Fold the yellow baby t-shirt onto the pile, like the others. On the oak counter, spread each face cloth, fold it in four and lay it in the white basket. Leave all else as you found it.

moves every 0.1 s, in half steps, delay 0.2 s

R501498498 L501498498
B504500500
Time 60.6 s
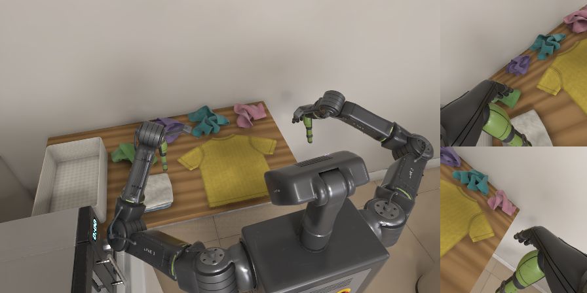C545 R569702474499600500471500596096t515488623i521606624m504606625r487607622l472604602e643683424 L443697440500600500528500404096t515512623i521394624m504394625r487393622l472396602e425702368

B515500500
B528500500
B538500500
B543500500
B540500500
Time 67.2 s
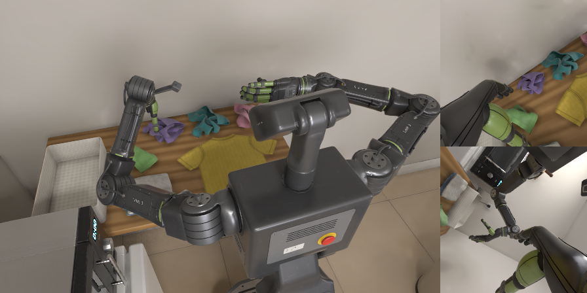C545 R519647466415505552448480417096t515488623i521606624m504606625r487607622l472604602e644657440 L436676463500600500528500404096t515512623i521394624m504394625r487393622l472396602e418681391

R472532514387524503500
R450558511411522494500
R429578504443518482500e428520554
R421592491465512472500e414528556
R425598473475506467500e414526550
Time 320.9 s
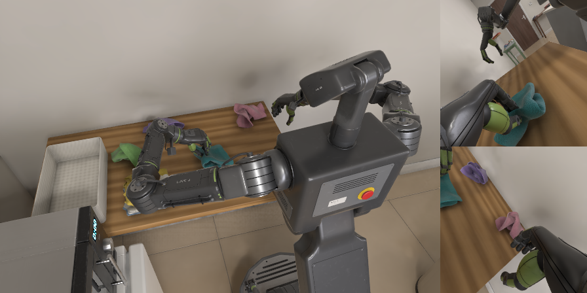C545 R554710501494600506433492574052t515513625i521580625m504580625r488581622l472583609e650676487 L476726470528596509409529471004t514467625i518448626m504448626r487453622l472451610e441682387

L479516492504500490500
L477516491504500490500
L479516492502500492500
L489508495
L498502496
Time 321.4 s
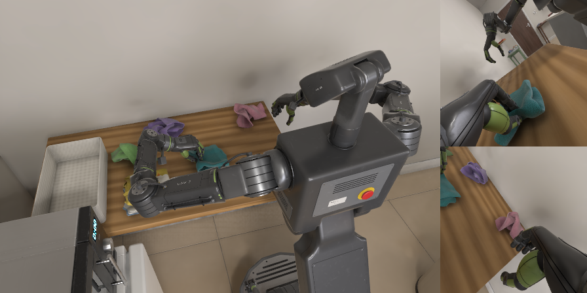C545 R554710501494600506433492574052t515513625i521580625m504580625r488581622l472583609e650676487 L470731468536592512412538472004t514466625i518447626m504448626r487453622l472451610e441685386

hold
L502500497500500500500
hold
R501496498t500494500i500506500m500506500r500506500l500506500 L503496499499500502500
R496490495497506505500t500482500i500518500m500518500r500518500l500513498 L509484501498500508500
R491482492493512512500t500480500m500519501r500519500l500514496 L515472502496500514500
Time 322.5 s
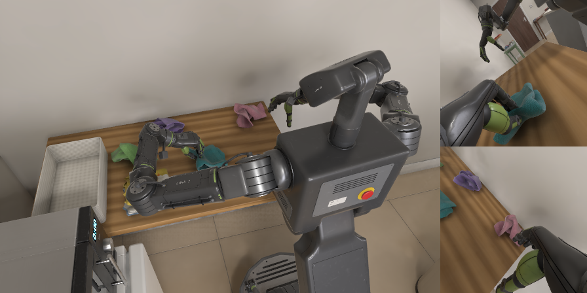C545 R551706499485599501441490580093t515493624i521600626m504601626r487601622l472599605e648677488 L470727468528595509409530471004t514467625i518448626m504448626r487453622l472451610e440682386

R486482489490514513500 L516462505491496511500
R486482489489514514500 L516460505489494510500
R487482490492514514500 L516460505488492509500e497484520
R486482489492514514500 L515460507487490506500
R484482488492516514500e482500506 L515460507487490506500
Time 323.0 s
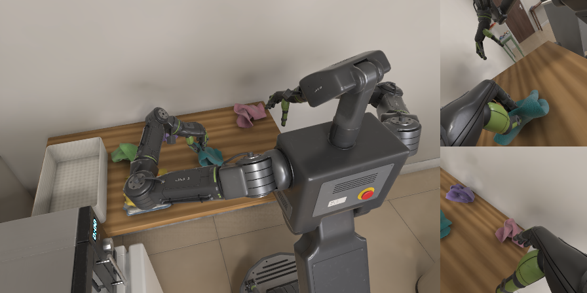C545 R546701496472596495455492589094t515492624i521602626m504601625r487601622l472601604e644679489 L474717469517598502407517467004t514467625i518448626m504448626r487453622l472451610e440679389

R484484488492516514500 L515462507487492506500
R484484488492514514500 L512464507487492506500
R482486487494512513500 L510468506486492508500
R482486487497512512500 L510472506489490507500
R481484486497512512500 L507476507490486501500
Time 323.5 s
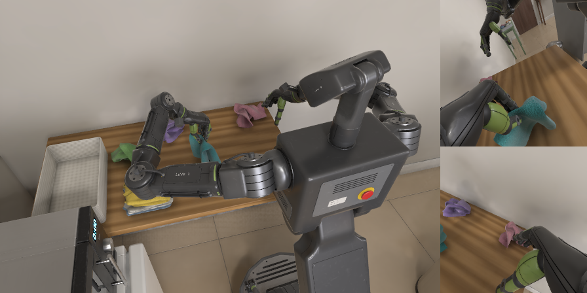C545 R540696493459591492469495595094t515492624i521602626m504601625r487601622l472601604e639680490 L477707471512599491410507458004t513467625i518448626m504448626r487453622l472451610e440675395

R481484486498512511500 L504480505491484495500
R479484485500510512500 L502484504491480492500
R479486485500510512500 L501484506494478491500
R479486485497512512500 L503482507494480491500
R479484485497512512500 L503484507494480491500
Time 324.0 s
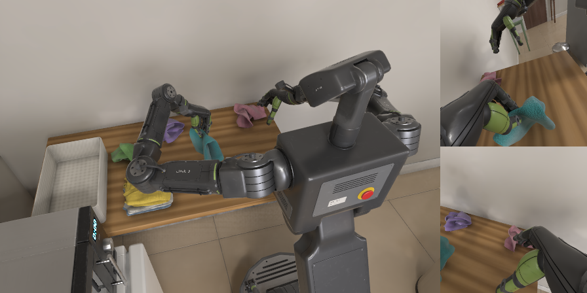C545 R534693490449586495480494598094t515492624i521602626m504601625r487601622l472601604e632682490 L478702472514597482416502445004t513467625i518448626m504448626r487453622l472451610e440674398

R476484485500512512500 L503484507494478491500
R476486485500512512500 L503486507492478490500
R477488484497510512500e465500500 L502486508493478489500
R477488484497510512500 L500486507495478490500
R476486485498512511500 L500488507494480491500
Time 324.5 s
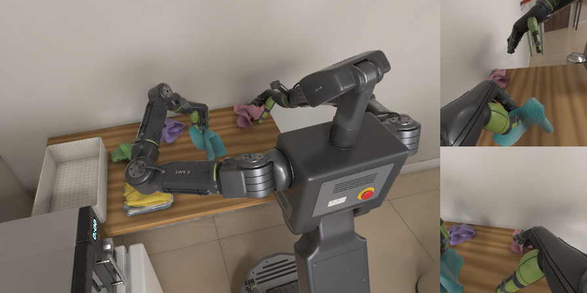C545 R526689486439579500492494599094t515492624i521602626m504601625r487601622l472601604e622684491 L478698474527594480430505429004t512467625i518448626m504448626r487453622l472451610e440673397

R476488485498512511500 L500488507494480491500
R476490485499512513500e466492498 L500488507492478490500
R476490485499512513500e470480503 L500490507492478490500
R476490485500510512500e468486499 L501492510494478491500
R476494485498510511500e464498494 L501492510494478491500
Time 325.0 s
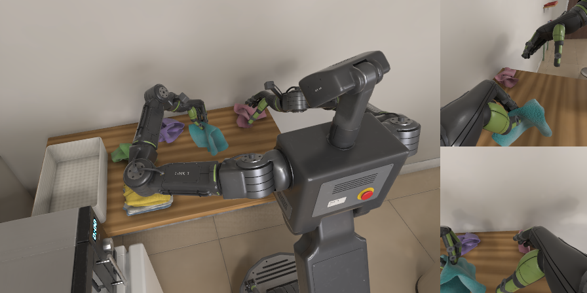C545 R519686483431572505503496600094t515492624i521602626m504601625r487601622l472601604e611684490 L478695477540590480446506416004t512466625i518448626m504447626r487453622l472451610e439673395

R478494486497512512500 L499492509494480491500
R477496488498512511500 L498494508494480491500
R478498489499510509500 L496492510495478490500
R478500489499506509500 L498494511493478489500e498492492
R478508494499504506500 L499496509492478490500
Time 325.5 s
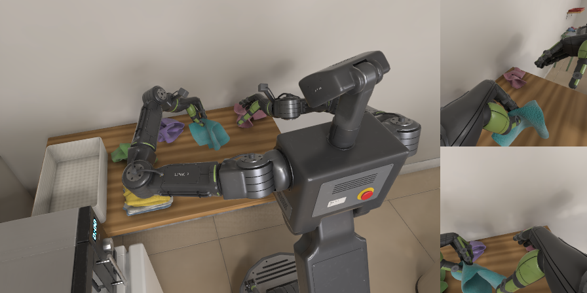C545 R512684480425565511514499599094t515492624i521602626m504601625r487601622l472601604e602683488 L478693480550585483463504407004t511466625i518448626m504447626r487453622l472451610e439673393

R479514496 L499496509494480491500
R489510498 L501498506496488495500
L502498501
hold
hold
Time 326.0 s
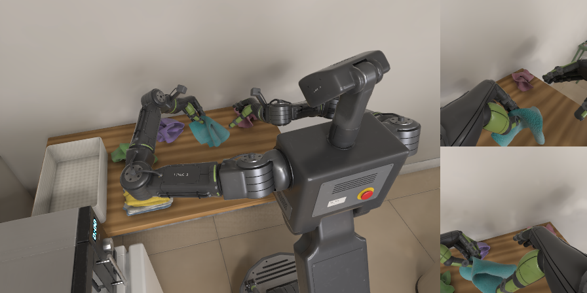C545 R505687478422562514518501598094t515492624i521602626m504601625r487601622l472601604e597685486 L477693483561578489482500402003t510466624i518448626m504447626r487453622l472451610e438671391

hold
hold
R502496497
hold
hold
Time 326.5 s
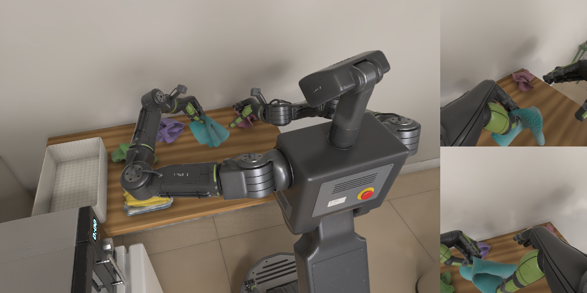C545 R505687478422562514518501598094t515492624i521602626m504601625r487601622l472601604e597685486 L477693483561579489482500402003t510466624i518448626m504447626r487453622l472451610e438671391

hold
hold
hold
hold
hold
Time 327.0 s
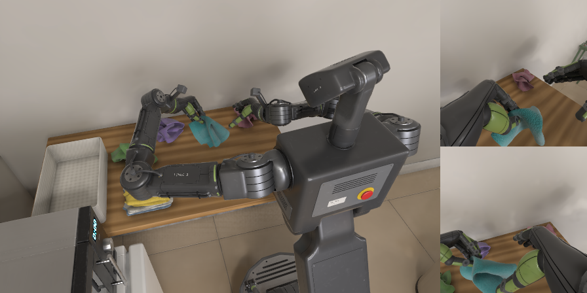C545 R505686478422562514518501598094t515492624i521602626m504601625r487601622l472601604e596685486 L477693483561579489482500402003t510466624i518448626m504447626r487453622l472451610e438671391

hold
hold
hold
R498508492500510507500t500495499i500504499m500505500r500506500l500503498
R492520483498520515500
R489522479498522518500l500503498e467512482 L504498498
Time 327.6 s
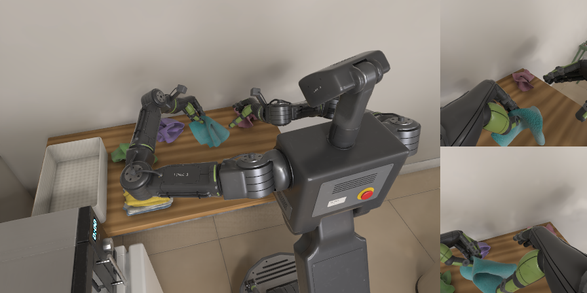C545 R505686478422562514518501598094t515492624i521602626m504601625r487601622l472601604e596685486 L477693483561579489482500402003t510466624i518448626m504447626r487453622l472451610e438671391

R488520481498522518500e468496487
R487520487497522517500i500502499l500501500e467504482
R486520489497522517500
R486518489497522517500e467534466
R486516489498518515500e470532468
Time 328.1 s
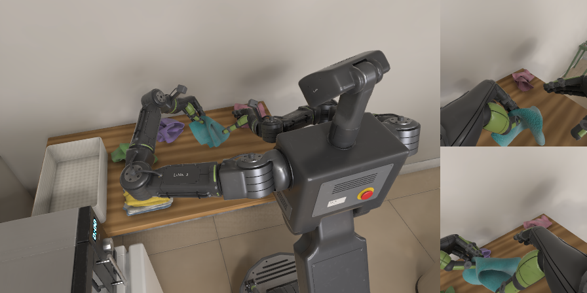C545 R501692475418550529537507593096t515488623i521603625m504606625r487607622l472605602e588688481 L477693483561579489482500402003t510466624i518448626m504447626r487453622l472451610e438671391

R485514493499510509500
R482514498
R481512505
R481512507
R479510511500500500500
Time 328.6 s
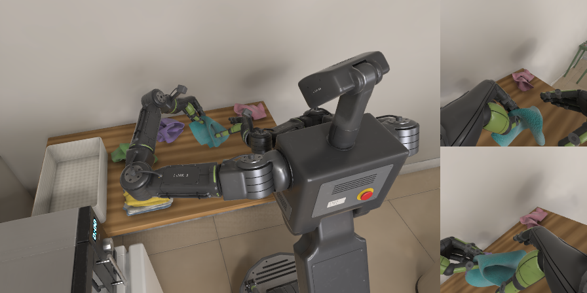C545 R496697474418542539548513587096t515488623i521602626m504606625r487607622l472605602e582694475 L477693483561579489482500402003t510466624i518448626m504447626r487453622l472451610e438672391

R477510514
R475508518
R478506517
R488502509
R498500503
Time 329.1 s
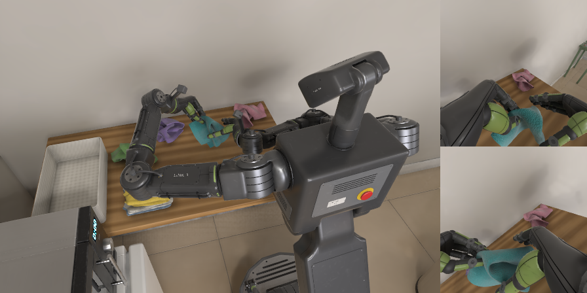C545 R489700477418542539548513587096t515488623i521601626m504606625r487607622l472605602e579695473 L477693483561579489482500402003t510466624i518448626m504447626r487453622l472451610e438672391

R503498499
hold
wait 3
Rt500509502i500498500m500495500r500495500l500496502
Ri500498500
Rt500508501m500495500
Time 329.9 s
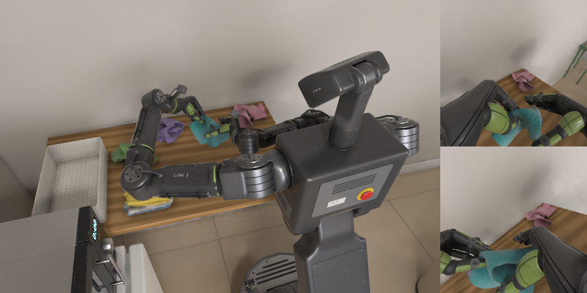C545 R487701479418542539548513587096t515488623i521601626m504606625r487607622l472605602e579695472 L477693483561579489482500402003t510466624i518448626m504447626r487453622l472451610e438672391

Rt500504500m500495500r500496500
Rt500503499m500495500
Rt500503500m500495500r500496500
Rt500505500i500509498m500495500r500496500l500504498
Rt500506500m500495500r500496500
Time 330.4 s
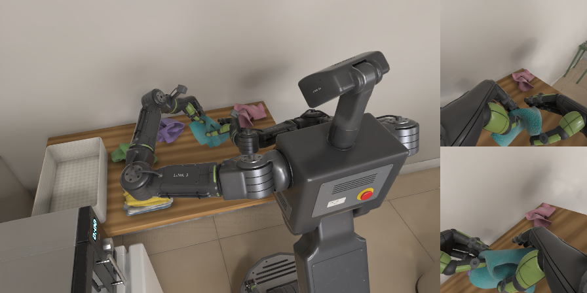C545 R487701479418542539548513587083t515499625i521595627m504597625r488600622l472601604e579695472 L477693483561579489482500402003t510466624i518448626m504447626r487453622l472451610e438672391

Rm500495500r500496500
Rt500505500m500495500r500496500
Rt500505500m500495500r500496500
Rm500495500r500496500
Rt500504500m500495500r500496500
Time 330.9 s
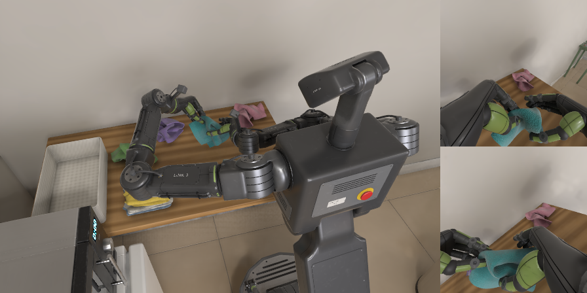C545 R487701479418542539548513587075t515506624i521602625m504590625r488594622l472605602e579695472 L477693483561579489482500402003t510466624i518448626m504447626r487453622l472451610e438672391

Rt500504500m500495500r500496500
Rm500495500r500496500
Rt500503500m500495500r500496500
Rt500503500m500495500r500495500
Rm500495500r500495500
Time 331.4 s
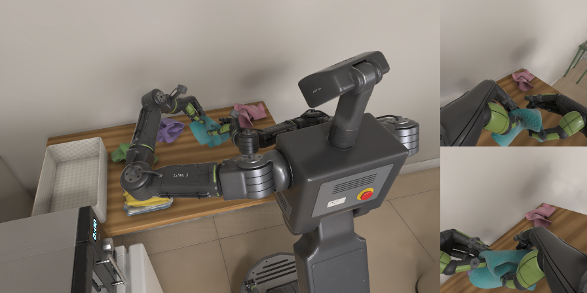C545 R487701479418542539548513587065t515512624i521602625m504582625r488587622l472605602e579695472 L477693483561579489482500402003t510466624i518448626m504447626r487453622l472451610e438672391

Rt500502500m500495500r500495500
Rt500497500m500495500r500495500
Rm500495500r500495500
Rm500495500r500495500
Rm500495500r500495500
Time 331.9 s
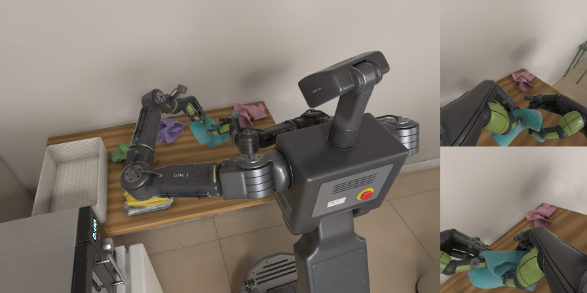C545 R487701479418542539548513587059t515514624i521602625m504574625r488580622l472605602e579695472 L477693483561579489482500402003t510466624i518448626m504447626r487453622l472451610e438672391

Rt500499500m500495500r500494500
Rm500495500r500494500
Rm500495500r500494500
Rm500495500r500494500
Rm500495500r500494500
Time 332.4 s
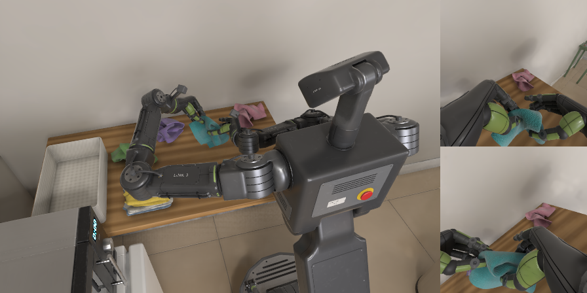C545 R487701479418542539548513587058t515511624i521602625m504566625r488571622l472605602e579695472 L477693483561579489482500402003t510466624i518448626m504447626r487453622l472451610e438672391

Rm500494500r500494500
Rm500494500r500494500
Rm500494500r500494500
Rm500494500r500494500
Rm500494500r500494500
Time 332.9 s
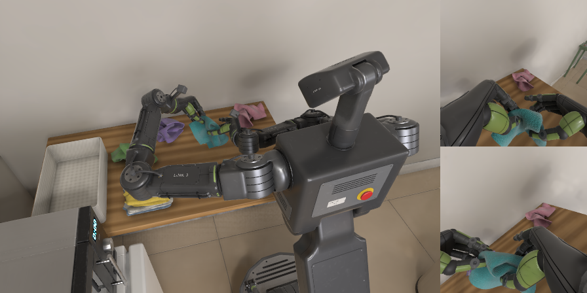C545 R487701479418542539548513587054t515511624i521602625m504557626r488562622l472605602e579695472 L477693483561579489482500402003t510466624i518448626m504447626r487453622l472451610e438672391

Rm500494500r500494499
Rt500504500i501500500m500499499r499505500
Rt500512499i500495501m500498498r500517500
Rt501520497i500491502m501496497l500499501
Rt501520497i500491502m501494498r500509500
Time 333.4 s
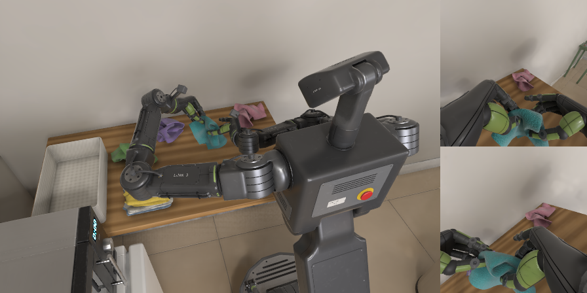C545 R487701479418542539548513587049t515511624i521602625m504549626r488555622l472605602e579695472 L477693483561579489482500402003t510466624i518448626m504447626r487453622l472451610e438672391

Rt501515497i500495500m501494498r500501500
Ri500497499m500493498r500498500l500499501
R502498497t500511497i500499498r500497500l500499501
Ri500501498
Rt501512497i500500498r500498500
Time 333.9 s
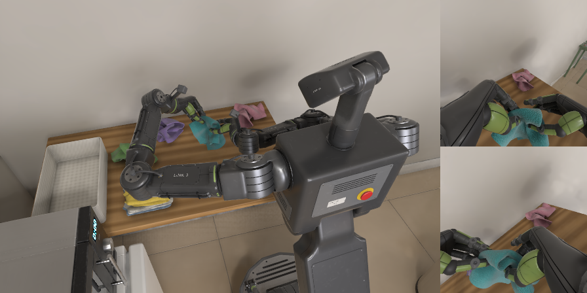C545 R487701479418542539548513587025t516527623i521585629m504548625r488569622l472602603e579695472 L477693483561579489482500402003t510466624i518448626m504447626r487453622l472451610e438672391

Rt501513497i500499499r500497500l500499501
R501498498r500497500l500498501e496492500
Rt501514496i500498499r500497500l500499501
Ri500498499r500497500l500501500
Rt500514496i500498499r500497500l500499500
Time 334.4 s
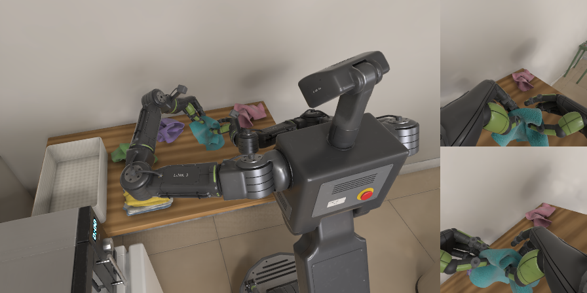C545 R486701479418542539548513587023t516528623i521584627m503548626r488565622l472600605e578694472 L477693483561579489482500402003t510466624i518448626m504447626r487453622l472451610e438672391

Rt500515496i500497500r500497500
R502498497r500497500l500502499
Rt501516496i500498500l501488504
Ri500498500r500498500
Rt501516495r500498500l500491503
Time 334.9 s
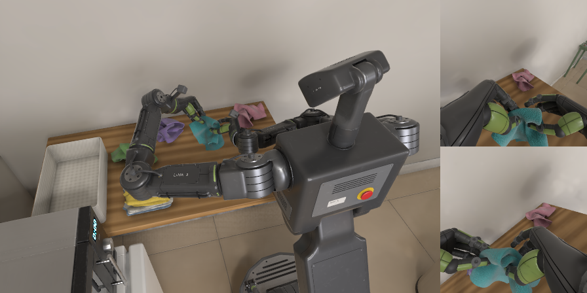C545 R486701479418542539548513587020t516530623i521581626m503549626r488561622l472598605e578694472 L477693483561579489482500402003t510466624i518448626m504447626r487453622l472451610e438671391

Ri500498499r500498500l500497501
R501498498t501516495r500498500l500498500
hold
Rl500499500
Ri500499500l500499500
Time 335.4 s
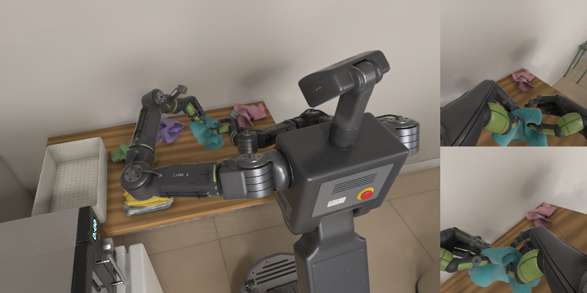C545 R486701478418542539548513587017t516532623i521577625m503550627r488557622l473586609e578694472 L477693483561579489482500402003t510466624i518448626m504447626r487453622l472451610e438671391

hold
R502498497r500499500l500499500
Rt500516495l500499500
Rl500499500
Rl500499500
R501496498l500499500
Ri500499500
Rr500499500l500499500
R504498498
Rl500499500
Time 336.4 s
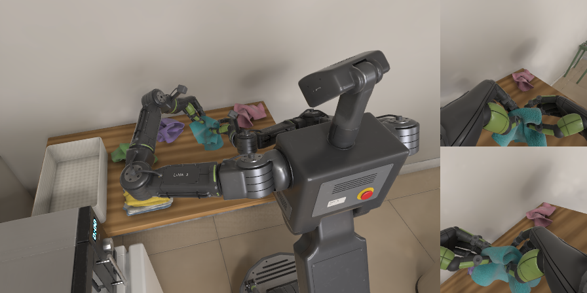C545 R485701478418542539548513587015t516534624i520575625m503551627r488555622l473582609e577694472 L477693483561579489482500402003t510466624i518448626m504447626r487453622l472451610e438671391

Rl500499500
hold
Rt501516494l500499500
R503498499
Rl500499500 Lt506477492
Rl500499500 Lt506486496i502505498m500500498r499493501l499494501
Rl500499500 L501496498t505504499i502485502m500486500r499479502l498484501
Rl500499500 Lt504517500i502479500m500480500r500473500l500472500
Rl500499500 Lt503520500i501478498m500484499r500481499l501478499
Rt500514495l500499500 Lm500487499r501492498
Rl500499500 Lt500506500m500494499r501495499l501494499
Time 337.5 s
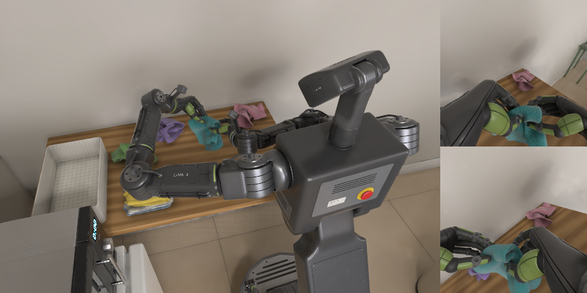C545 R486701478418542539548513587013t517535623i520575625m503552628r488555622l472580609e577694472 L477693483561579489482500402020t515470624i520436627m504434626r486434624l470434611e438671391

Rl500499500 Lt500501500i500498500
Rl500499500 Lr500497500
Rl500499500
Rl500499500
Rl500498500 L503496499
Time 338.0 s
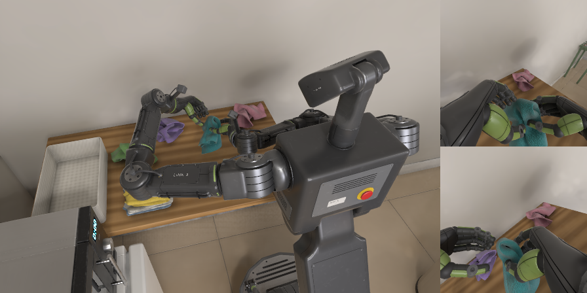C545 R486701478418542539548513587013t518536623i520575625m503552628r488555622l472578609e577694472 L477693483561579489482500402047t515484624i521422625m504423625r488422622l472420609e438671391

hold
L503496499
Rl500498500
L501496498
L501494498
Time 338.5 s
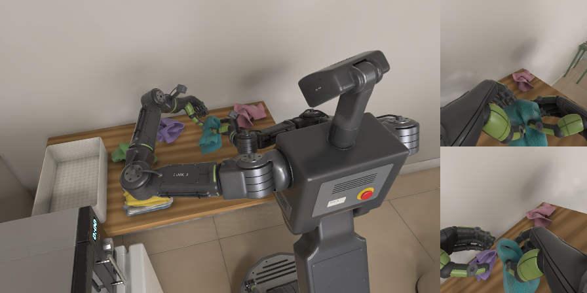C545 R486701478418542539548513587013t518536623i520575625m503552628r488555622l472576609e577694472 L476692483561579489482500402047t515484624i521422625m504423625r487422622l472420609e438671391

Rl500499500
Rl500499500
hold
Rl500498500
hold
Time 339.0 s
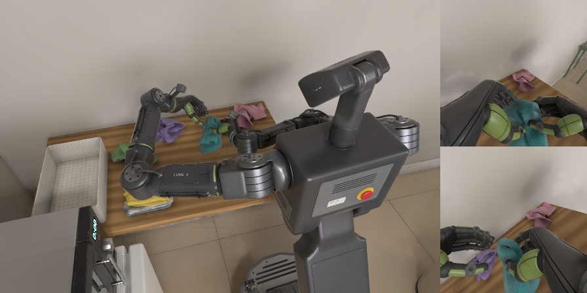C545 R486701478418542539548513587013t518536623i520575625m503552628r488555622l472574609e577694472 L476692483561579489482500402047t515484624i521422625m504423625r487422622l472420609e438671391

hold
Rl501499500
Rl501499500
hold
Rl500499500
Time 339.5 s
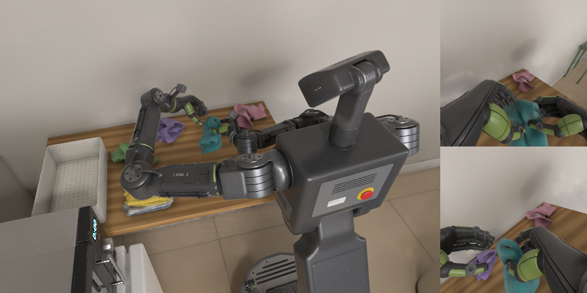C545 R486701478418542539548513587013t518536623i520575625m503552628r488555622l472572609e577694472 L476692483561579489482500402047t515484624i521422625m504423625r487422622l472420609e438671391

hold
hold
R511496502499498494500l500499500 L494486501
R517496503500494488500 L487476502
R517496506499490486500 L486474503
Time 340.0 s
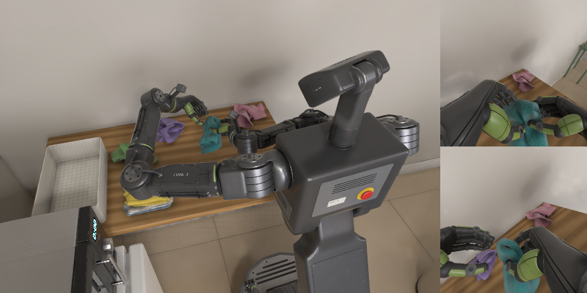C545 R486701478418542539548513587013t518536623i520575625m503552628r488554622l473571609e577694472 L476692483561579489482500402047t515484624i521422625m504423625r487422622l472420609e438671391

R515496507499488483500l500499500 L486474503
R511494505498488480500 L486476501
R510492504498488480500e505478515 L484478499
R510494504500488481500m502489494l500499500e506468520 L485480498
R510494504499488483500e504454524 L486482496
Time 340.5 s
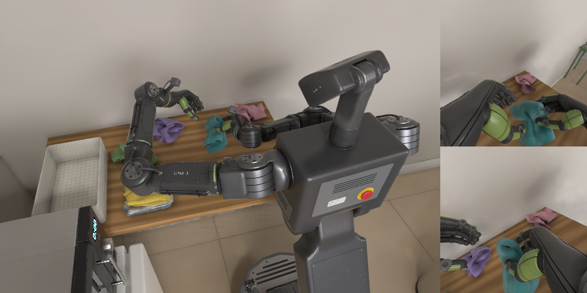C545 R489701479422555531541507591012t518536623i520575625m503552628r488554622l472570609e581691476 L472686484561579489482500402047t515484624i521422625m504423625r487422622l472420609e438670393

R510494504497488482500e503448523 L488486497
R509494505498488480500l500499500e503452518 L486488496
R507494504498488480500e502460513 L486492496
R507494504498488480500e503462511 L485494493501498503500
R507494504498488480500l500499500e503458511 L486496492500496504500
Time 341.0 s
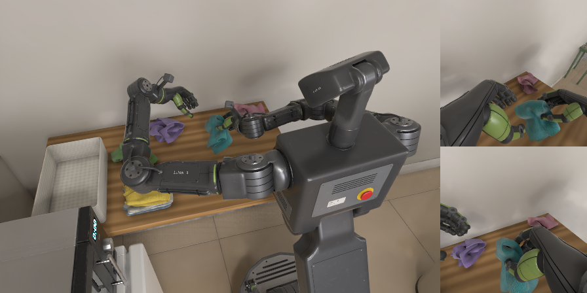C545 R491701480430568521531502595012t518537623i520575625m503552628r488554622l472569609e583680481 L467682484561579489482500402047t515484624i521422625m504423625r487422622l472420609e438669394

R505492503498488480500e498456508 L487496490501494506500
R504492505500488481500e499460506 L487498490500494507500
R504492505499488483500l500499500e501458506 L487498487500492507500
R504492505497488482500e496460502 L487496487500492507500
R505492503498488480500l501499500e496474500 L487498487502492508500e498498485
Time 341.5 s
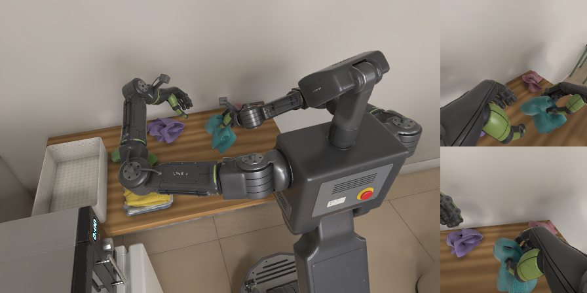C545 R492700481442581513519498598011t519538622i520575625m503553628r488554622l472568609e583669484 L462682482558581491486500401047t515484624i521422625m504423625r487422622l472420609e438668392

R503494502498488480500l501499500 L488500485500494507500e498492480
R502490504500488481500 L486498484500494507500
R502494504498488480500l500499500 L487506483499494509500
R500490504497488482500 L487502483502492508500
R500492504499488483500 L488502481502492508500
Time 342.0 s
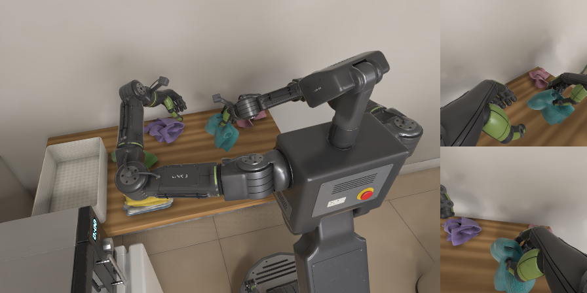C545 R493699482457590506507497600011t519538622i520575625m503553628r488554622l473566609e583661485 L457683479553585495493499400047t515484624i521422625m504423625r487422622l472420609e437666386

R501492503500488481500l500499500 L488504478500494507500
R501492503498488480500e489468491 L486508480500494507500
R502492504498488480500e487456490 L486510480500492507500e501492472
R500492504500488481500l500499500e484468488 L487512476500492507500
R500490504501488484500 L489510477500494507500
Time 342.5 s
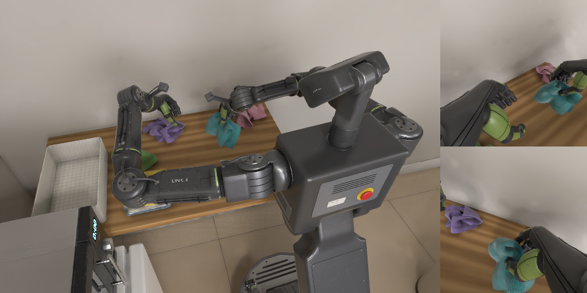C545 R493698483474597500495499600011t519539622i520575625m503553628r488554622l473565609e580656483 L453685474547588500499500400047t515484624i521422625m504423625r487422622l472420609e437664378

R502496501499492490500l500499500 L495510485500496504500
Rl500499500
hold
Rl500499500
hold
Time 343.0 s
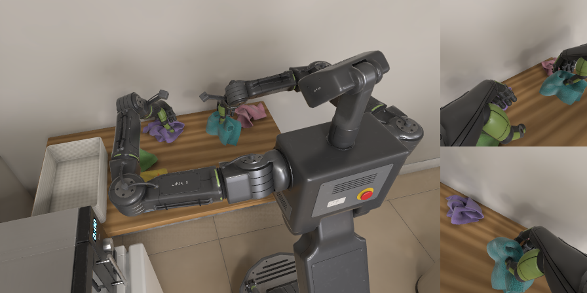C545 R493697484486599498486500599010t519539622i520575625m503553628r488554622l472564609e578651481 L449688470542591502505500400047t515484624i521422625m504423625r487422622l472420609e438662372

Rl500499500
hold
Rl500499500
hold
Rl500499500
hold
R503500502501500498500l500499500
R501506517502496497500
R497512531505492496500l500499500
R499516537505490496500
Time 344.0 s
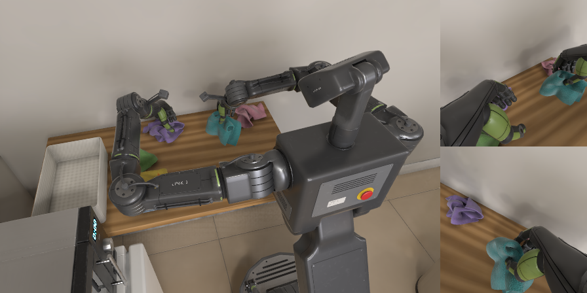C545 R493697485486599498486500599010t519539622i520575625m503553628r488554622l472561609e578651481 L449688470543590502505500400047t515484624i521422625m504423625r487422622l472420609e438662372

R500518531505490496500
R501518524507490497500l500499500
R501518517507490497500
R502520513505490496500
R503520507505490496500l501499500
